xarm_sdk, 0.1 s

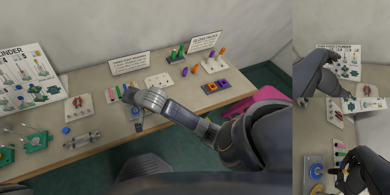R 400 -35 103, 33 -23 -91, 56 83 0, 1, tips 18 35 106, 19 57 108, 6 44 68, -10 41 61, -21 40 55. L 365 323 407, 45 -25 -86, -76 -61 -22, 96, tips 15 12 123, 21 -106 124, 4 -106 125, -13 -107 122, -28 -104 102. Base. Head -14 59. Camera 98 -16 636, 50 -13 -86, -25 -97 0
right.set_servo_cartesian([399.7, -35.3, 102.8, -179.8, 23.8, 146.0])
right.set_gripper_position(6)
right.move_thumb(17.7, 34.8, 106.4)
right.move_index(19.1, 56.7, 107.6)
right.move_middle(6.3, 44.1, 67.6)
right.move_ring(-9.5, 40.9, 60.5)
right.move_little(-21.4, 39.9, 54.5)
left.set_servo_cartesian([365.3, 323.1, 406.5, -165.5, -27.7, -58.5])
left.set_gripper_position(850)
left.move_thumb(15.0, 12.0, 123.1)
left.move_index(21.1, -105.6, 124.2)
left.move_middle(4.0, -106.2, 125.3)
left.move_ring(-12.6, -106.9, 121.5)
left.move_little(-28.2, -104.4, 102.2)
base.move(0.0, 0.0, 0.0)
head.move(-14.5, 58.8)

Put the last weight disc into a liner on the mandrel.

right.set_servo_cartesian([398.1, -34.2, 101.5, -179.8, 23.8, 146.1])
right.set_gripper_position(1)
right.move_thumb(17.5, 37.6, 104.7)
right.move_index(19.5, 54.1, 106.3)
right.move_middle(6.3, 44.3, 67.3)
right.move_ring(-9.6, 40.9, 60.7)
right.move_little(-21.1, 39.9, 54.5)
left.set_servo_cartesian([365.5, 323.0, 406.5, -165.4, -27.7, -58.5])
base.move(0.0, -0.1, 0.0)
head.move(-14.4, 58.8)
